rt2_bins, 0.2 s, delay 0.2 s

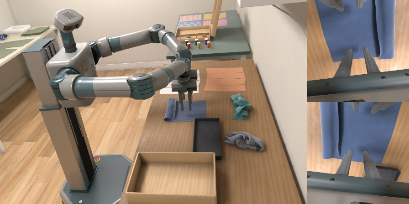R 647 -74 56, 1 0 -100, 100 -6 1, 32. L 654 49 54, 1 0 -100, -100 6 -1, 32. Base. Camera 711 -1421 895, -15 85 -50, 99 10 -13

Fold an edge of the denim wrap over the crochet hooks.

0 116 129 127 128 128 128 192 116 128 128 128 128 128 191 128 128 128
